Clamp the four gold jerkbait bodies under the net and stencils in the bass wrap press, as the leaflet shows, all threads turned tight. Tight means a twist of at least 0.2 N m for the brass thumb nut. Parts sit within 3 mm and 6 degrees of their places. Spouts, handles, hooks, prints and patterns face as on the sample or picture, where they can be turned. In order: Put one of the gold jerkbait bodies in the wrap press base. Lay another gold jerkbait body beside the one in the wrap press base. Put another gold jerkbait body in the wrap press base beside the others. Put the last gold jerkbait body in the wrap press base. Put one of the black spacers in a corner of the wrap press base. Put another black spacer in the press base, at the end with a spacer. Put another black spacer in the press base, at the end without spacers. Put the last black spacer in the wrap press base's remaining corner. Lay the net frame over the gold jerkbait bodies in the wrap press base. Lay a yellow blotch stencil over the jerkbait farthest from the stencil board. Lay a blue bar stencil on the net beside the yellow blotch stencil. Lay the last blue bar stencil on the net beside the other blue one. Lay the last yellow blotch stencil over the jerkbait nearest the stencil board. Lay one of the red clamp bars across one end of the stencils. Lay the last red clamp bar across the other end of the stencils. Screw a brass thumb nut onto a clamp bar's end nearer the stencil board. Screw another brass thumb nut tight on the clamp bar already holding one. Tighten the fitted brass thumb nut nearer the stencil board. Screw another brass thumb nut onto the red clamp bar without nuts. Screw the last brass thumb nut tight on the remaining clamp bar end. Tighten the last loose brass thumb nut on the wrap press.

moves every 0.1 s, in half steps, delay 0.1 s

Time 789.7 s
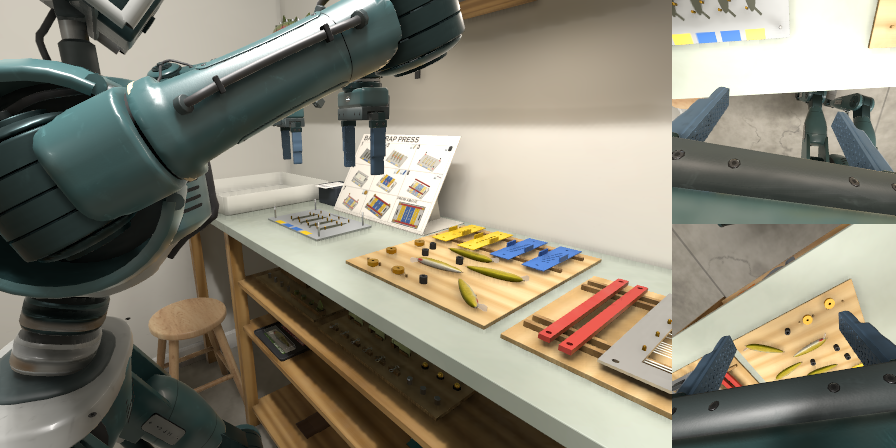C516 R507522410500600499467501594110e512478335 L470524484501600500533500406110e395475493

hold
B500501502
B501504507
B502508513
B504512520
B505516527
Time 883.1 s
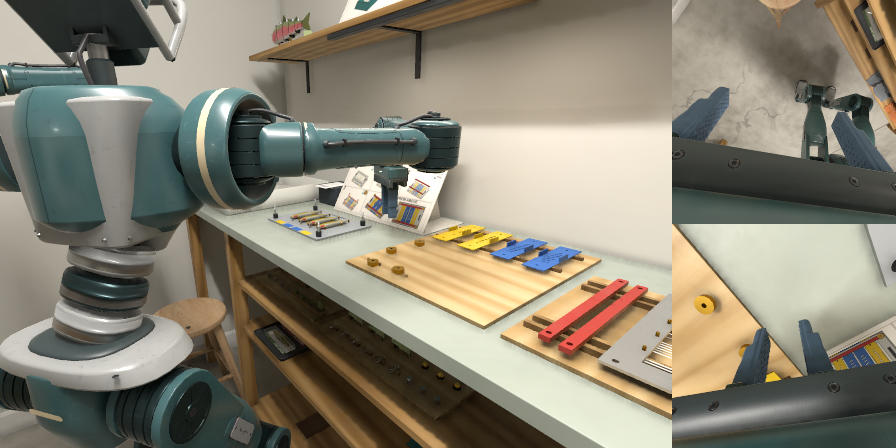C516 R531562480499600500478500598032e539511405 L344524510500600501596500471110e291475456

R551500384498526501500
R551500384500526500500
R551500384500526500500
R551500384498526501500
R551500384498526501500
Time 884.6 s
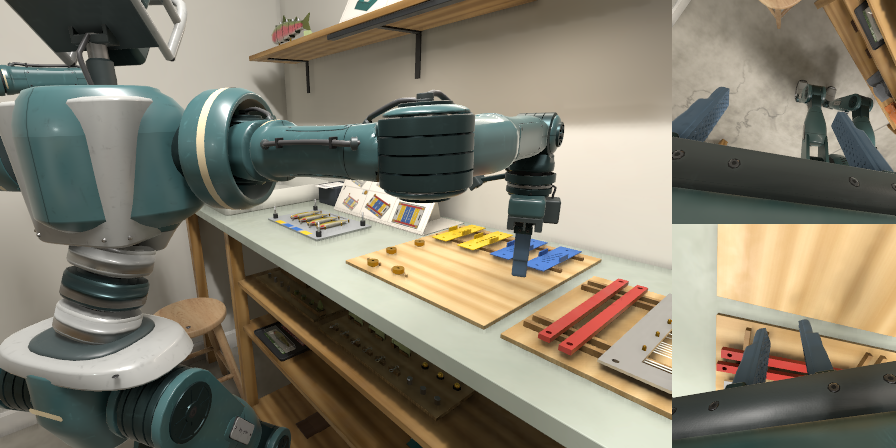C516 R572562387499600500548500588032e517507335 L344524510500600501596500470110e291475456

R550500382499526498500e483500484
R550500382499526498500e491508491
R551502384499526498500
R550502387498524501500
R548504390498522501500
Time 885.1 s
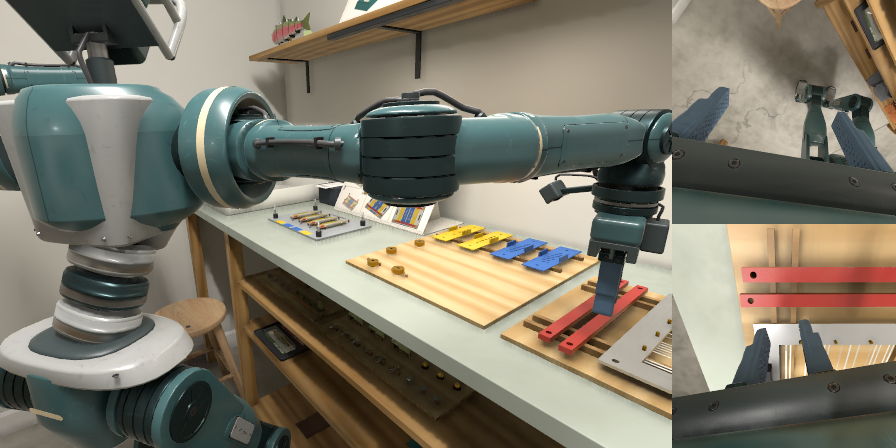C516 R586562355499600501568500574032e514507332 L344524510500600501596500470110e291475456

R541510407499520498500
R533516426499518498500
R522518456499514498500
R511518483497510499500
R505512497497506499500
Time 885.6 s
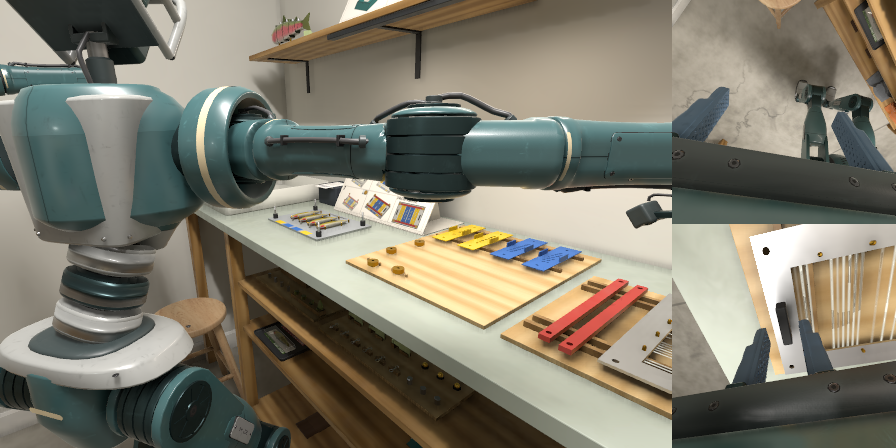C516 R595565333499600501580500560032e520508338 L344524510500600501596500470110e291475456

hold
R501500502
hold
R500502500
R500510500
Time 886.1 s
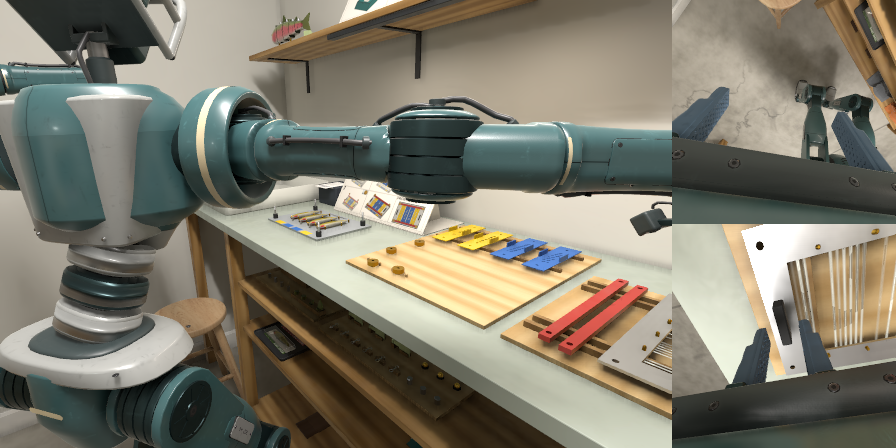C516 R596567333499600500581501558032e521508339 L344524510500600501596500470110e291475456

R498520501502500499500
R498528501
R500530500
R500526500e504518503
R500518500
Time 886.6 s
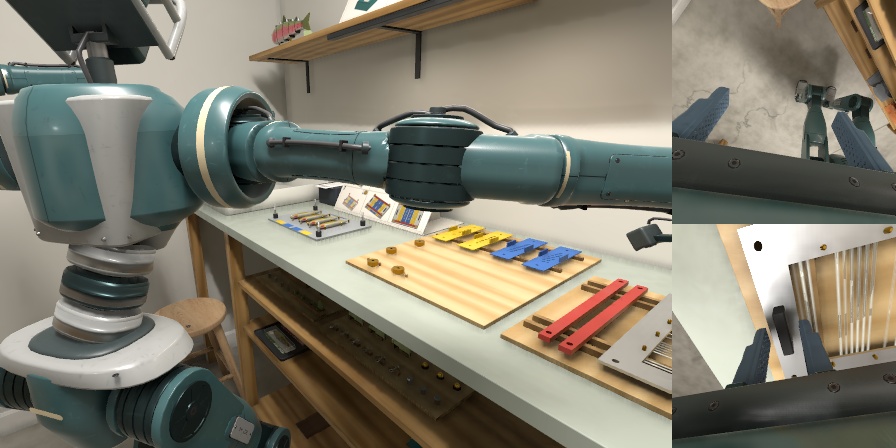C516 R596572333500600500581500558032e520510338 L344524510500600501596500470110e291475456

R500510500
R500504500
hold
R500500500500500500474
hold
